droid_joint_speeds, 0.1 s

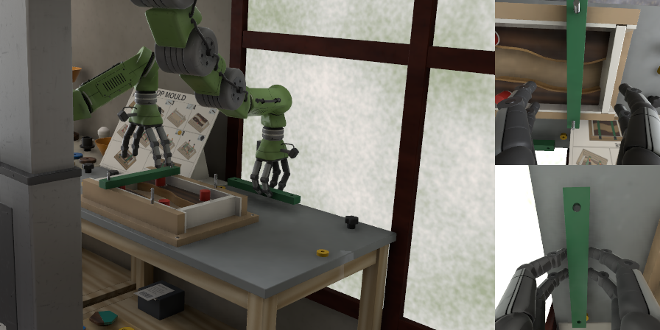R joints -15 33 13 39 149 101 -16, 603 -54 820, 0 0 -100, -100 0 0, 25, tips 18 -20 146, 18 21 146, -18 21 146, -18 -20 146. L joints -5 -31 38 109 116 153 31, 342 176 909, 1 0 -100, -2 100 0, 126, tips 18 71 147, 18 -71 147, -18 -71 147, -18 71 147. Torso joints 784. Base. Camera -748 -1203 1333, 71 66 -24, 68 -73 4

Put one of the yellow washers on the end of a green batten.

[-0.05, -0.61, 0.79, 0.52, -0.53, 1.03, -0.91, 0.92, 0.000, 0.000, 0.000, 0.000, 0.000, 0.000, 0.000, 0.000, 0.000, 0.000, 0.000, 0.000, 0.51, 0.00, -0.11, 0.05, 0.12, -0.14, -0.13, 0.16, 0.000, -0.019, -0.008, 0.000, 0.000, 0.000, 0.000, 0.017, -0.007, 0.000, -0.015, -0.007, -0.003, 0.000, 0.000, 0.00]
